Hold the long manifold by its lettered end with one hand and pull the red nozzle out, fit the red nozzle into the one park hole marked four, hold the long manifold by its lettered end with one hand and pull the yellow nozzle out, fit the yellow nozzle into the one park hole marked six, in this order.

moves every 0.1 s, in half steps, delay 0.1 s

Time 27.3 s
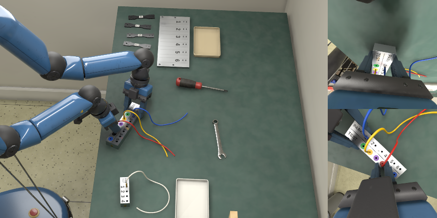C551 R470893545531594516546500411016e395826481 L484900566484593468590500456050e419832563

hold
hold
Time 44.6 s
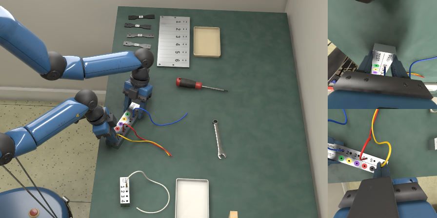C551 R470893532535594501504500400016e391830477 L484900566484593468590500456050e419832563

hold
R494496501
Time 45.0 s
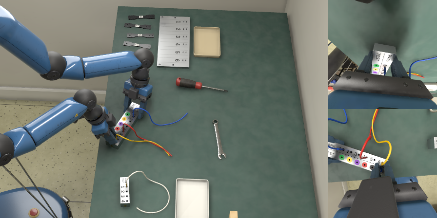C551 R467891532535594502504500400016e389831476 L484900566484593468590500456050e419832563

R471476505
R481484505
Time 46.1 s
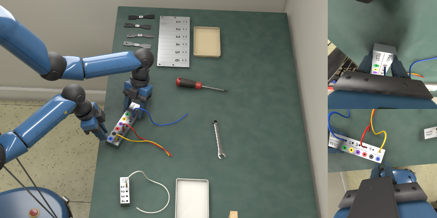C551 R459883529535594502504500400016e382836470 L484900566484593468590501456065e418832563

R469456462 L500498500501500498500
R474464472 L500498500
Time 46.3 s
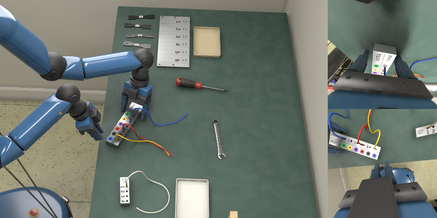C551 R456878525535594502504501400016e379837467 L484900566484593468590500456074e418832563

R482474481
R490484487 L500496503
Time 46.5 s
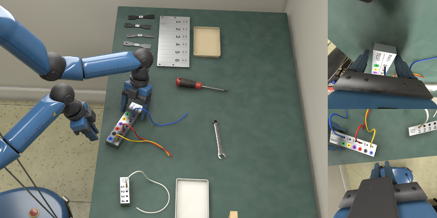C551 R453874522535594502504501400016e377838466 L484900566485594468590500456074e418832563

L502486504
L504466511499500494500
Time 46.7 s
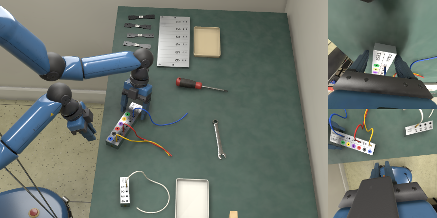C551 R452873521535594502504500400016e377838465 L484899566484593468590500456074e418832563

L507442521503500487500
L506430525503500480500
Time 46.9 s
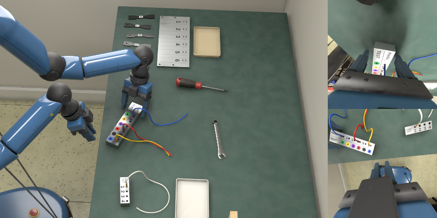C551 R452873521535594501504500400016e377838465 L485894568487594468590497456074e415834563

L507430526504500472500
L506440525503500474500
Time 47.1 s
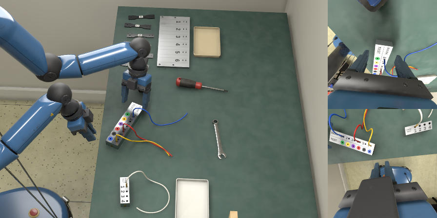C551 R452873521535594501504500400016e377838465 L486886571496595470589490456074e411835563

L504456521502500481500
L503472512502500488500
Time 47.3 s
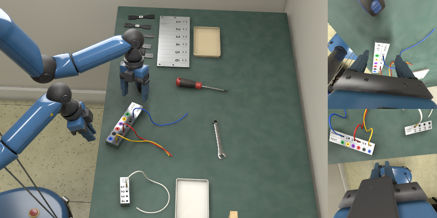C551 R452873521535594501504500400016e377838465 L486880574505596471588482456074e409836563

L501490506501500496500
L502498501
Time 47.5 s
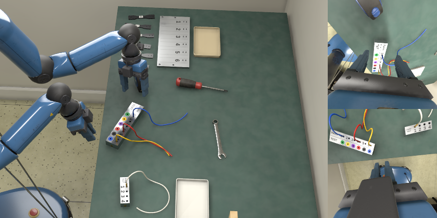C551 R452873521535594501504500400016e377838465 L487877575509595472587479456074e408836563

hold
hold
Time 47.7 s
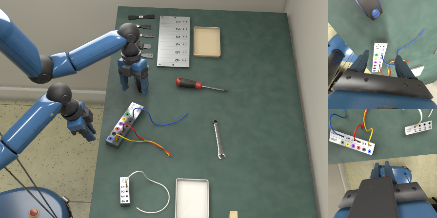C551 R452873521535594501504500400016e377838465 L487877575508596472587479456074e409836563

hold
hold
R496498499
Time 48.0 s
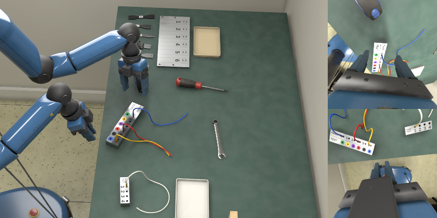C551 R452873521535594501504500400016e377838465 L487877575508596472587479456074e409836563

hold
hold
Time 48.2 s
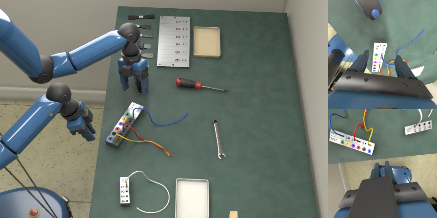C551 R452873521535594501504500400016e377838465 L487877575508596472587479456074e409836563

hold
hold
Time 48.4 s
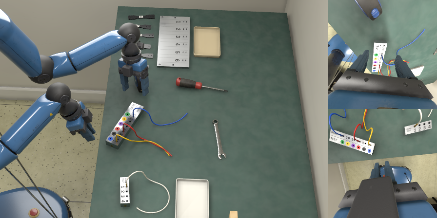C551 R452873520535594501504500400016e377838465 L487877575508596472587479456074e409836563

hold
hold
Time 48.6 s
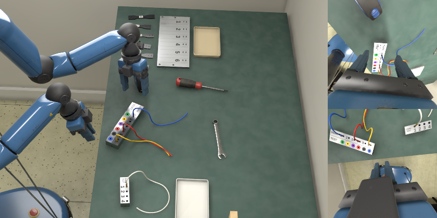C551 R452873520535594501504500400016e377838465 L487877575508596472587479456074e409836563

hold
hold
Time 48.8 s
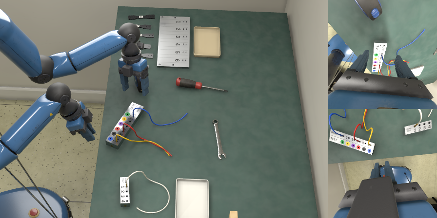C551 R452873520535594501504500400016e377838465 L487877575508596472587479456074e409836563

hold
hold
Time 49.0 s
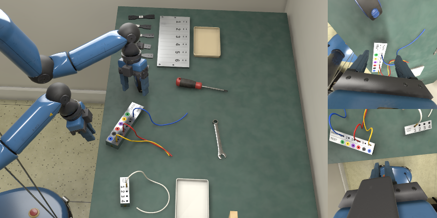C551 R452873520535594501504500400016e377838465 L487877575508596472587479456074e409836563

done
